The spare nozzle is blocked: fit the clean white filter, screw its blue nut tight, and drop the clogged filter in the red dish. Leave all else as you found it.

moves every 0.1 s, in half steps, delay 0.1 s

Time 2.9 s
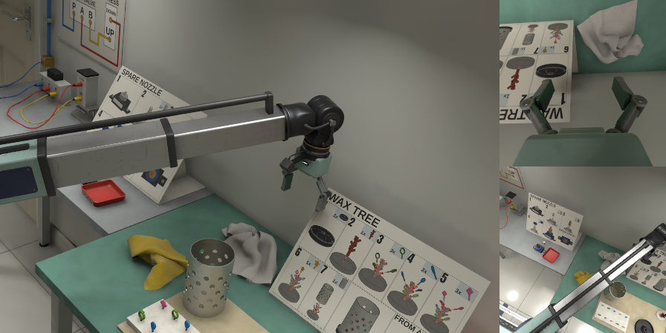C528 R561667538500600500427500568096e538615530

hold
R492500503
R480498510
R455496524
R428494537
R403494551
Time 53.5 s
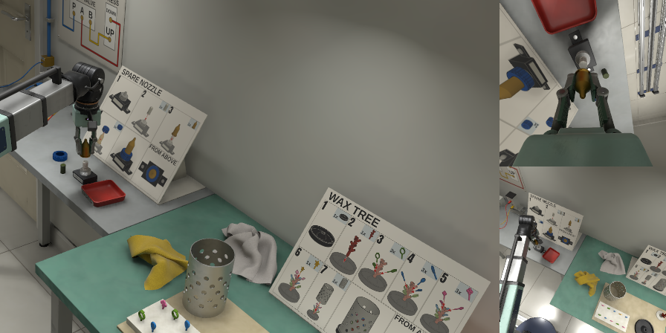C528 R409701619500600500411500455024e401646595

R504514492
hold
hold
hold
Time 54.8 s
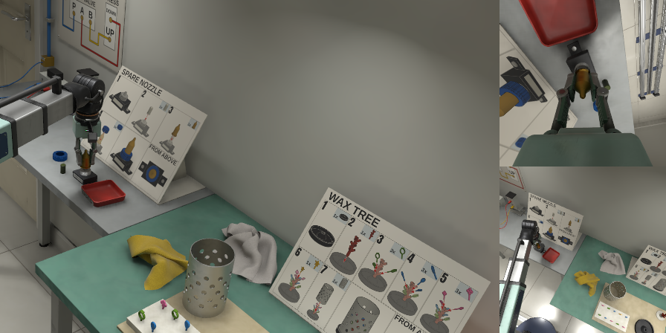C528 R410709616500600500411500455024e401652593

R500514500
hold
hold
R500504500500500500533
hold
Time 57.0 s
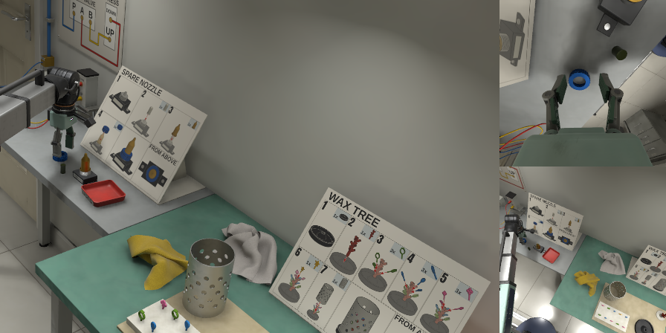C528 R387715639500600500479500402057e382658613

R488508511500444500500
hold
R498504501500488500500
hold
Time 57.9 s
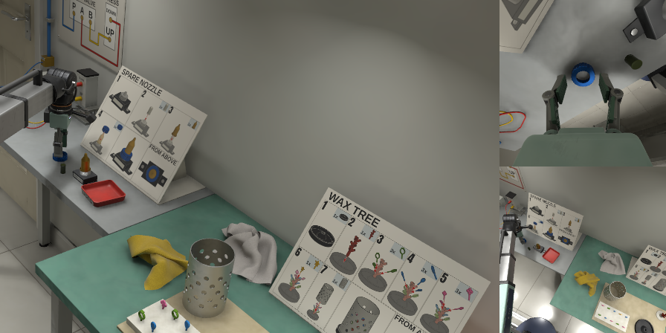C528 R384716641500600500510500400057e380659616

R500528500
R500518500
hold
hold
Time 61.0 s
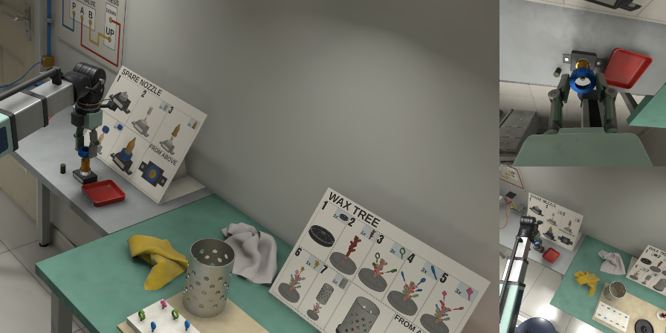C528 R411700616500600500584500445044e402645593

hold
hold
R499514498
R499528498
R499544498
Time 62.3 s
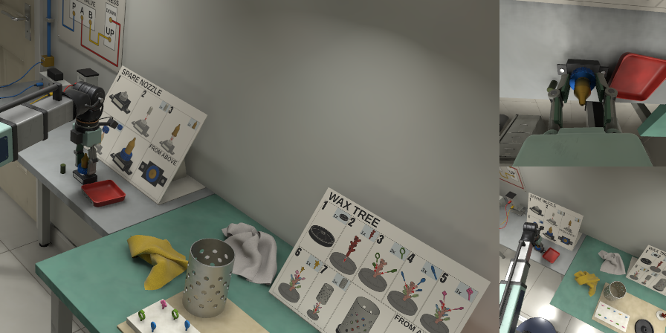C528 R411714616500600500575500434044e401657593

R500502500500650500500
R500502500500656500500
R500502500500658500500
R500502500500658500500
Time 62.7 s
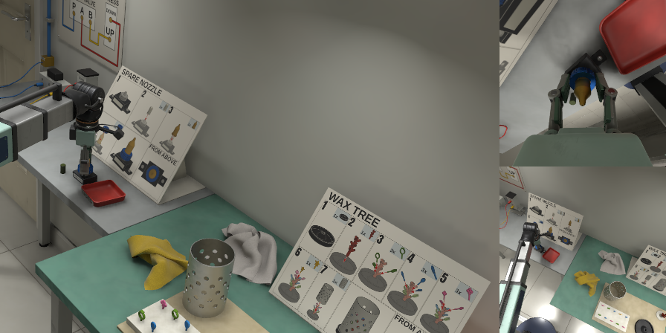C528 R411714616500600500502500400044e401657593

R500502500500658500500
R500502500500658500500
R500502500500660500500
R500502500500660500500
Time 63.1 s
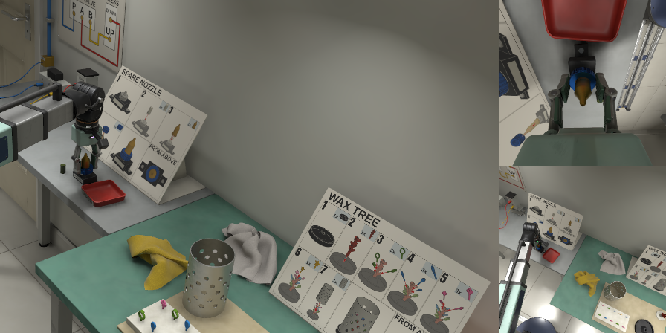C528 R411714616500600500423500436044e401657593

R500502500500660500500
R498502501500658500500
R498502501500658500500
R498502501500658500500
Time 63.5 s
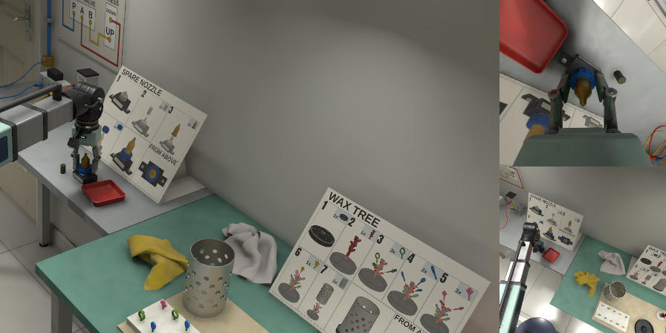C528 R411714616500600500402500521044e401657593

R498502501500658500500
R500502500500658500500
R500502500500658500500
R500502500500658500500
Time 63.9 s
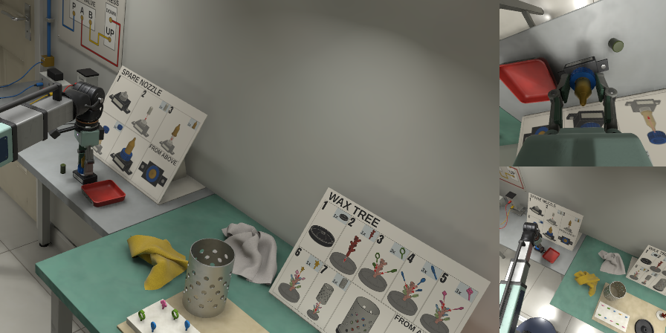C528 R410714616500600500455500589044e401657593

R498502501500658500500
R498502501500658500500
R500502500500658500500
R501502502500658500500
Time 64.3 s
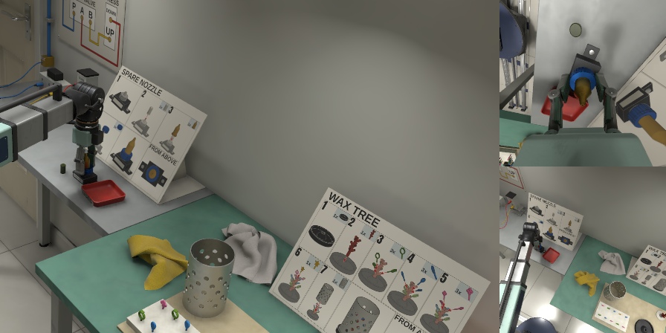C528 R410714616500600500542500591044e401657593

R501502502500658500500
R501502502500658500500
R501502502500650500500
R501502502500608500500
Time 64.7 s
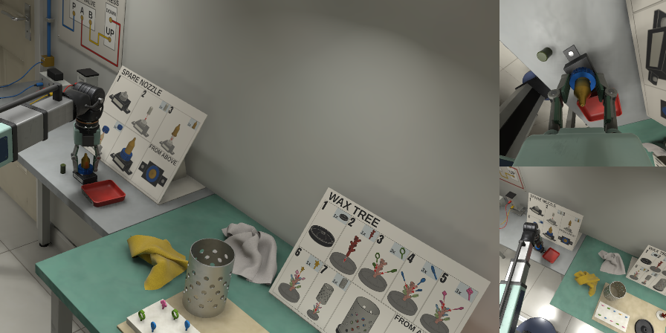C528 R411714616500600500597500524044e402657593

R500502500500560500500
R500502500500524500500
hold
hold
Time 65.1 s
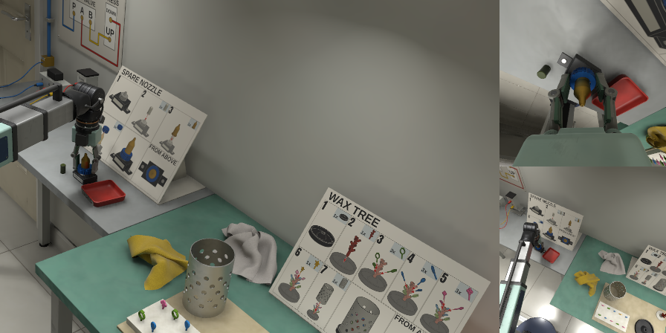C528 R411714616500600500599500487044e402657593

hold
R500502500500450500511
R500502500500400500500
R500502500500360500500
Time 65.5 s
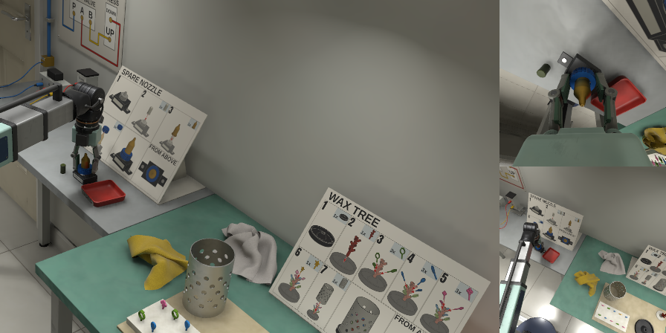C528 R411714616500600500600500499045e402657593

R500500500500346500500
R500500500500342500500
R500500500500342500500
R500500500500342500500
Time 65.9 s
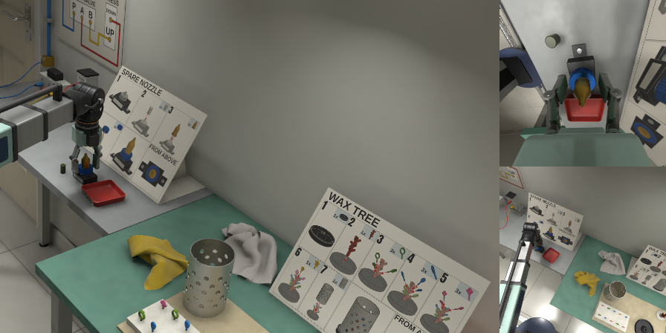C528 R411714616500600500566500575055e402658593

R500500500500342500500
R500500500500342500500
R500500500500342500500
R500500500500342500500
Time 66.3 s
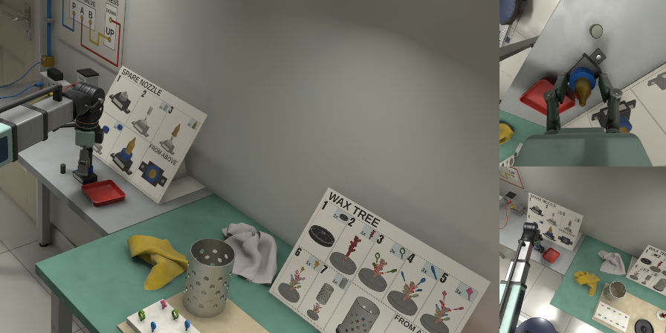C528 R411714616500600500483500598055e401658593

R500500500500342500500
R500500500500342500500
R500500500500342500500
R500500500500342500500
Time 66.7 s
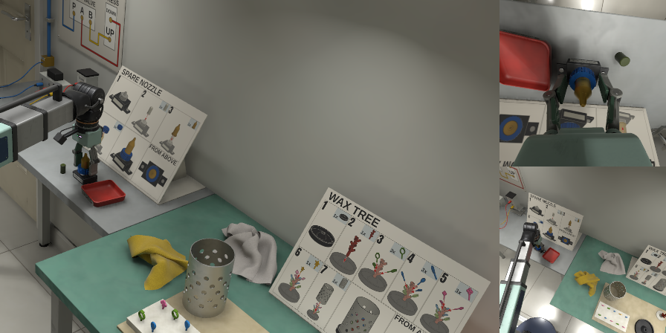C528 R411714616500600500412500548055e401658593

R500498500500342500500
R500498500500342500500
R500500500500342500500
R500500500500342500500
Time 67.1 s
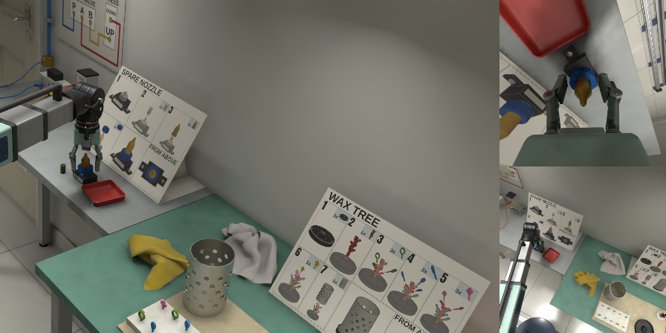C528 R411714616500600500408500461055e401657593

R500500500500342500500
R500500500500342500500
R500500500500342500500
R500500500500342500500
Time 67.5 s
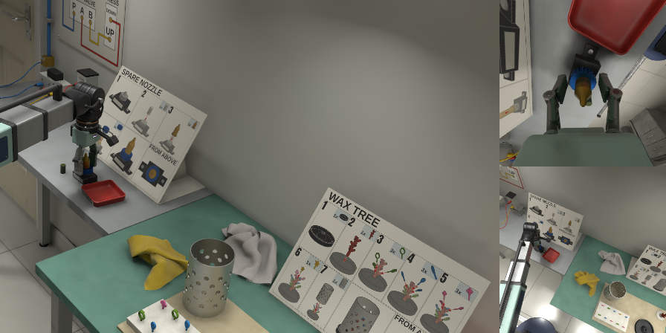C528 R411714616500600500473500404055e401657593

R500500500500358500475
R500500500500442500500
R500500500500538500500
R500500500500612500500
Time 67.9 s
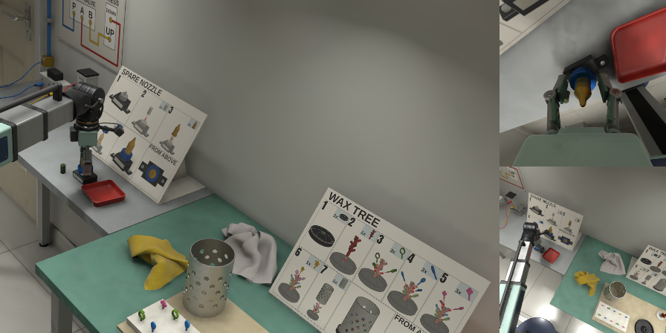C528 R411714616500600500535500406047e401657593

R498500501500644500500
R498500501500654500500
R500500503502658499500
R500500503502658499500
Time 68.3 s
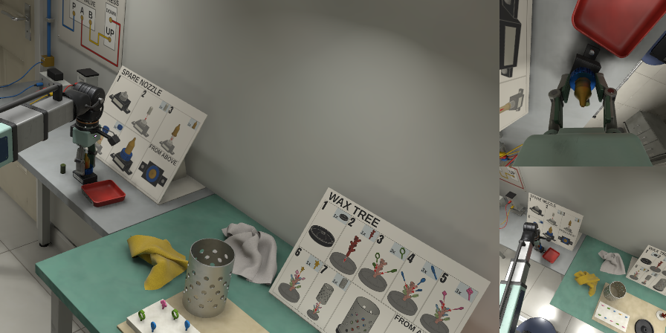C528 R411714616500600500458500409043e402657593

R500500503500658500500
R500500503500658500500
R500500503500658500500
R500500503500658500500
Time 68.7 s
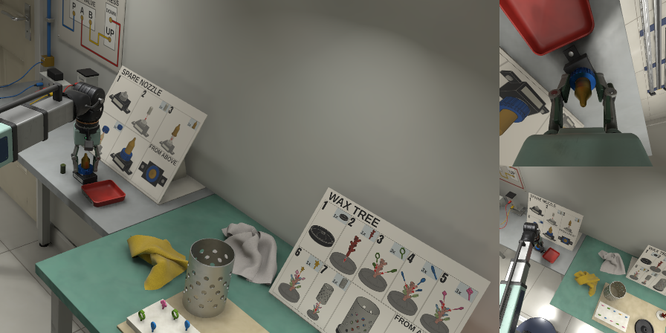C528 R411714616500600500403500476043e402657593

R500500503500658500500
R500500503500658500500
R500500503500660500500
R500500503500660500500
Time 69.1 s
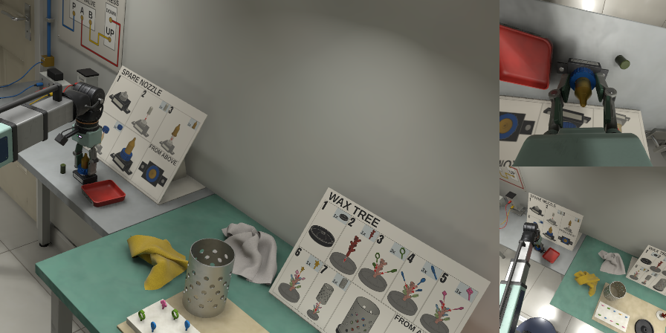C528 R410714616500600500421500561043e401657593

R501500502500658500500
R501500502500658500500
R501500502500658500500
R501500502500658500500
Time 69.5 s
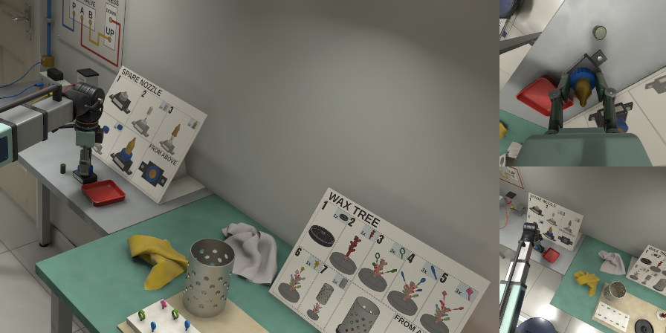C528 R410714616500600500499500600043e401658593

R501500502500658500500
R501500502500658500500
R501500502500658500500
R501500502500658500500
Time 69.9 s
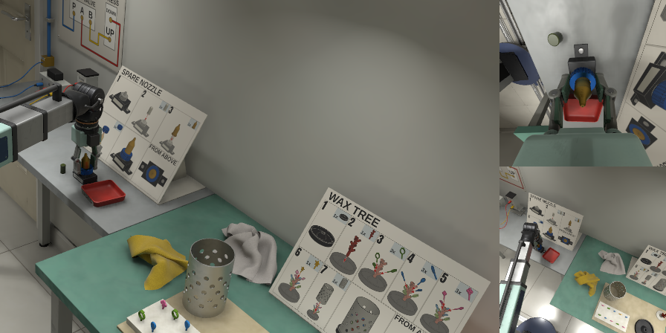C528 R410714616500600500577500564043e401658593

R501500502500650500500
R501500502500608500500
R500500500500560500500
R500500500500524500500
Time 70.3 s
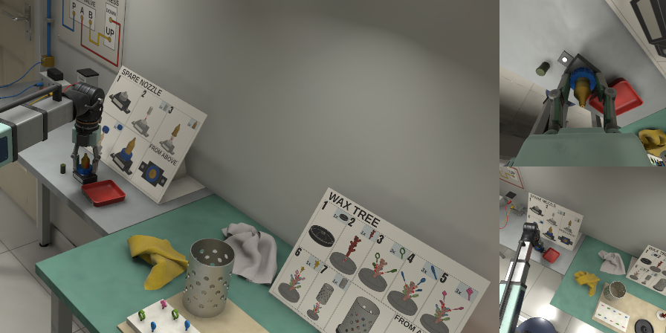C528 R411714616500600500600500493043e401658593

hold
hold
hold
R500500500500450500512
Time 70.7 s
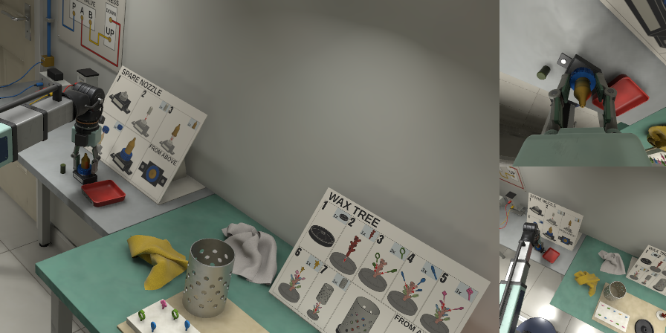C528 R411714616500600500599500487043e401658593

R500500500500400500500
R500500500500360500500
R500500500500348500500
R500500500500344500500
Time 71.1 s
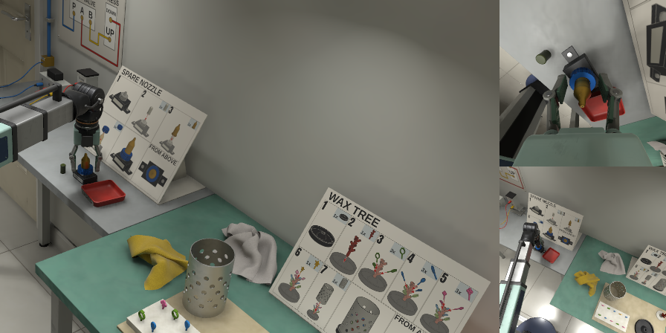C528 R411714616500600500592500539055e401658593

R500500500500342500500
R500500500500342500500
R500500500500342500500
R500500500500342500500
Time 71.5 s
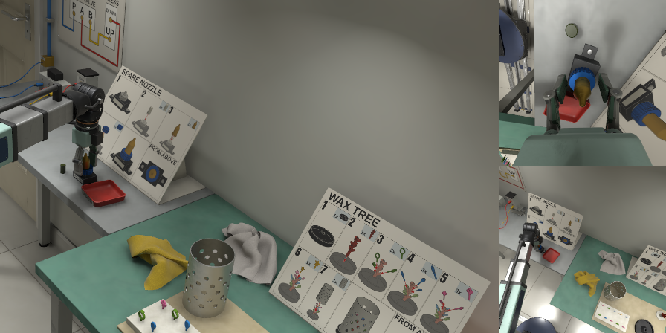C528 R411714616500600500527500596055e401658593

R500500500500342500500
R500500500499342498500
R500500500499342498500
R500500500499342498500
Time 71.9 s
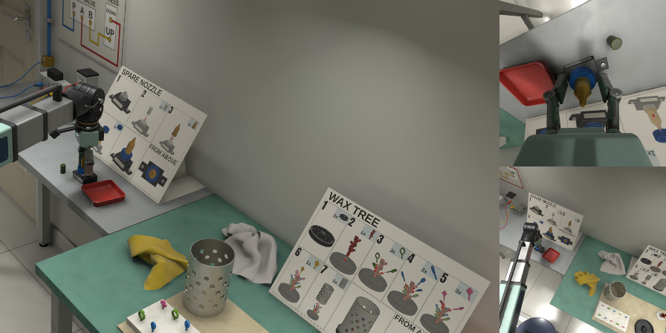C528 R411714616500600500441500581055e401658593

R500500500500342500500
R500500500500342500500
R500500500500342500500
R500500500500342500500
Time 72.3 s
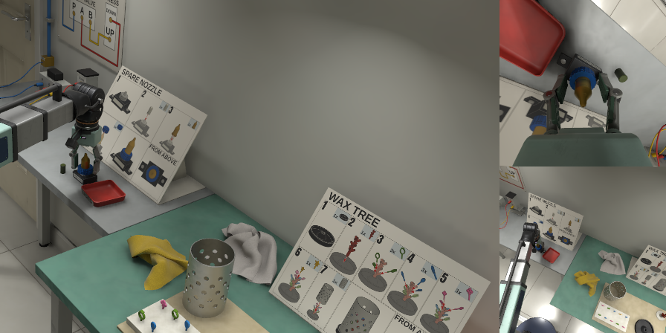C528 R411714616500600500400500505055e401658593

R500500500500342500500
R500500500500342500500
R500500500500342500500
R500500500499342498500
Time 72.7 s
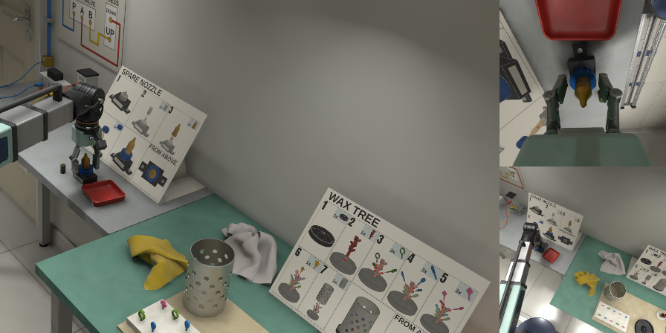C528 R411714616500600500434500425055e402658593

R500500500499342498500
R500500500500342500500
R500500500500358500475
R500500500500442500500
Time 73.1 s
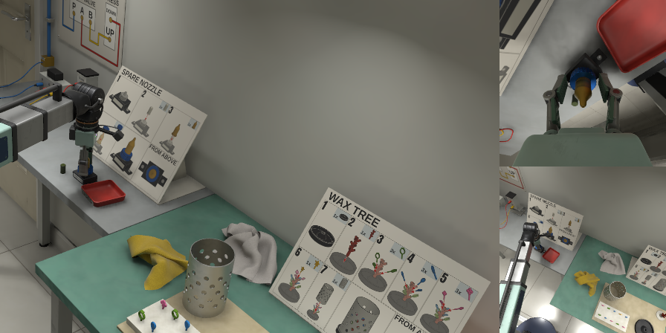C528 R411714616500600500518500402055e401658593

R500500500500538500500
R500500500500612500500
R500500503500644500500
R500500503500656500500
